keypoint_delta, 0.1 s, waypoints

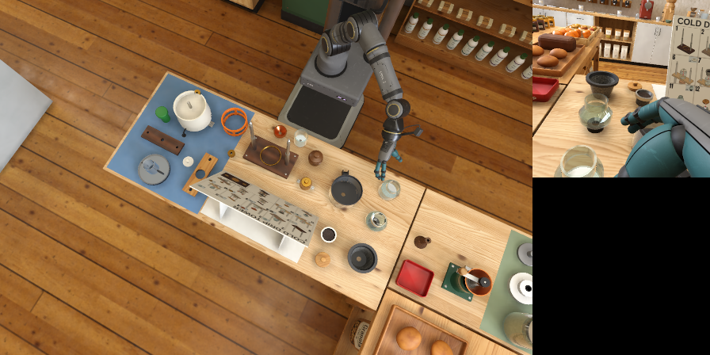R 410 1203 376, 41 80 -44, -74 0 -68, 81, tips 13 -10 103, 18 89 104, 3 90 105. Base. Camera 1346, -3 96 28, 100 3 0

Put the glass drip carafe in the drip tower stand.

R500503500501499500500500501 B500500500
